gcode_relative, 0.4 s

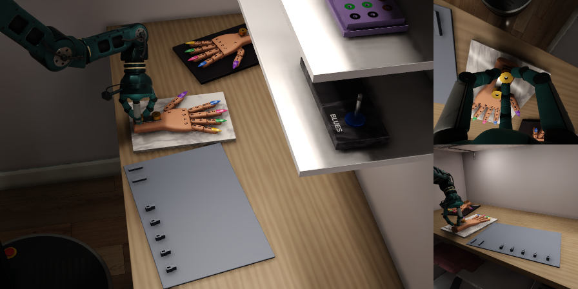R 415 177 66, -1 0 -100, 10 99 0, 23, tips 0 -19 152, 17 10 153, -17 10 153. Base. Camera 401 -1238 1389, 12 69 -72, 99 -16 0

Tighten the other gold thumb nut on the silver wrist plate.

G91 G1 X0.0 Y0.0 Z0.0 A0.0 B0.0 C0.0 S33.3
M100 (thumb) 0.0 -6.5 0.6
M100 (index) 6.0 3.7 -0.5
M100 (middle) -5.6 2.7 -0.7
